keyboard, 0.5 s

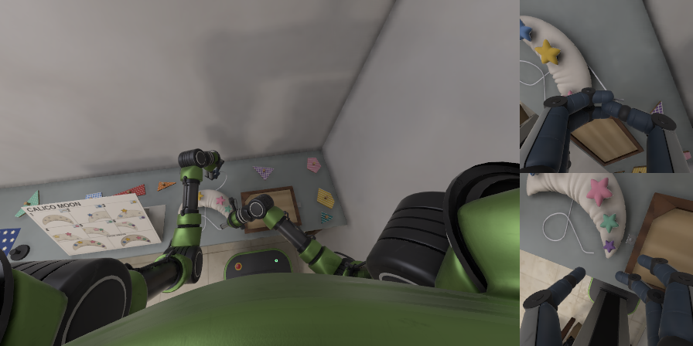R -114 834 204, -27 95 16, 84 15 52, 57, tips 0 -39 145, 12 51 146, -12 20 146. L -208 803 422, 0 100 0, 52 0 86, 0, tips 0 3 127, 12 0 129, -12 0 129. Base. Head -8 62. Camera 956, 0 88 47, 100 0 0

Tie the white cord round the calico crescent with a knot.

L> a39 r28 s38 e3
